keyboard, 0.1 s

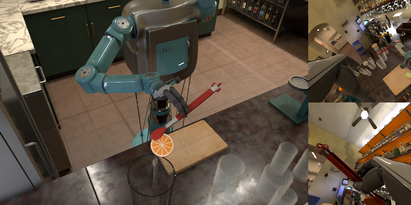R 93 551 563, 55 32 -77, -16 -87 -47, 12, tips 14 35 124, 24 61 125, 6 62 125. L 210 284 883, 0 100 0, -47 0 88, 96, tips 15 12 123, 21 -106 124, 4 -106 125. Camera 926, 0 67 74, 100 0 0

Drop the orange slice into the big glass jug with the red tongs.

R> a7 s20 i1 l1 x12
